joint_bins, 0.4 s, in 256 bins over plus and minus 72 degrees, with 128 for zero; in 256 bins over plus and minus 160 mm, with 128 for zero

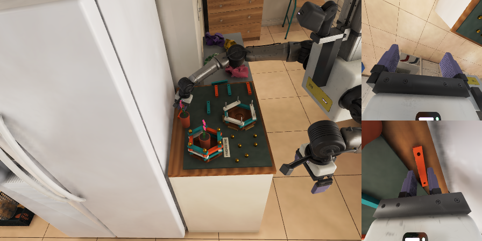R joints 94 18 -122 41 -71 60 138, 761 -268 52, 26 -5 -96, 85 -45 26, 27. L joints -12 122 23 96 122 -94 17, 429 475 347, 0 0 -100, 0 -100 0, 94. Torso joints 527. Base. Camera 778 807 1036, 1 -70 -71, -98 15 -15

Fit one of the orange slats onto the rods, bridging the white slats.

121 128 137 118 136 125 115 73 128 128 128 128 128 128 128 255 128 128 128 128
